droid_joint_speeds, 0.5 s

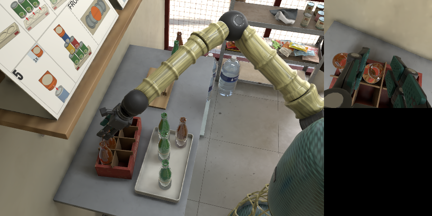R joints 124 19 62 92 -91 -55 65, 884 59 209, 57 12 -81, 19 -98 -1, 42. Torso joints 527. Camera 468 631 1167, 19 -60 -77, -95 -30 0

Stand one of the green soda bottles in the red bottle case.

[0.06, 0.02, 0.06, 0.00, 0.07, -0.07, -0.07, 0.62, -0.001]
